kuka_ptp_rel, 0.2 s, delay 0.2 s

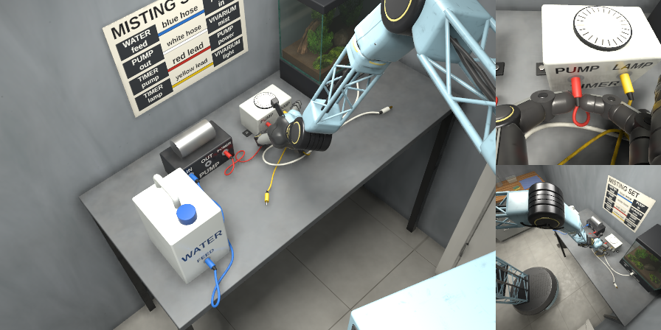R joints 13 84 20 86 2 -37 57, 918 45 40, 76 7 -64, 15 -99 8, 4, tips 0 -16 159, 30 106 171, 0 11 160, -30 94 177. Torso joints 782. Camera -18 392 1106, 61 -17 -78, -36 -93 -8

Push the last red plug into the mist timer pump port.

PTP_REL {A1 -0.05, A2 0.00, A3 0.00, A4 -0.07, A5 0.06, A6 0.04, A7 -0.02}
GRIP(13.0)
SET_thumb({thumb_x 0.0, thumb_y -16.0, thumb_z 6.5})
SET_index({index_x 0.0, index_y 10.1, index_z -8.1})
SET_middle({middle_x 0.0, middle_y 23.5, middle_z 9.5})
SET_ring({ring_x 0.0, ring_y 14.0, ring_z -8.6})
